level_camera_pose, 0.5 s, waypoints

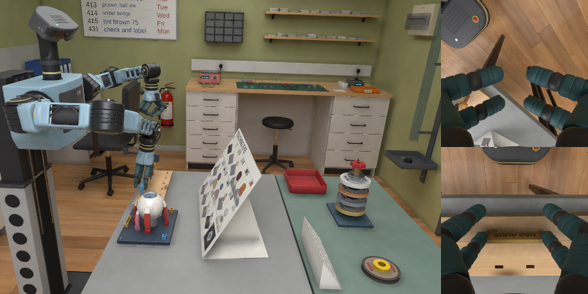R -289 601 1227, -15 99 0, 0 0 100, 61, tips 19 -39 131, 19 39 131, -19 41 131, -19 -41 131. L -310 437 1574, 0 100 0, 66 0 75, 20, tips 19 18 109, 19 -18 109, -19 -18 109, -19 18 109. Base. Camera 638, 1 34 94, 100 -3 0
R428650557485599500500500600061t500500500i500500500m500500500r500500500 L423609644500600500566500575020t500500500i500500500m500500500r500500500 B500500500

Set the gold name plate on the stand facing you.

R428644556485599500500500600062i500501500m500496499r500505500 Lt500499500r500499500
